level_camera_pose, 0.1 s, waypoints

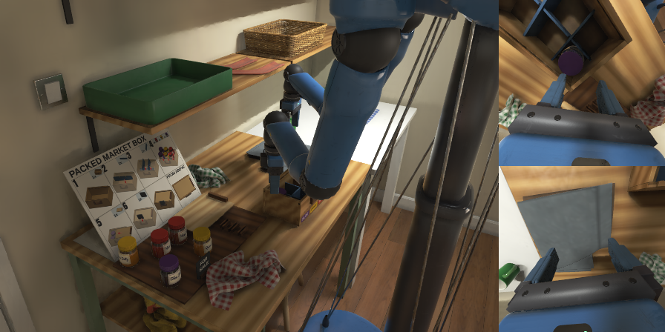R 170 638 1483, 0 100 0, -45 0 -89, 94. L 84 690 1122, 0 100 0, 2 0 -100, 58. Base. Camera 815, 0 48 88, 100 0 0
R543659621500600500455500411094 L521672531500600500502500400058 B500500500

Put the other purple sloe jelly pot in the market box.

R542660621 L511672521500600500482500402058 B499499500
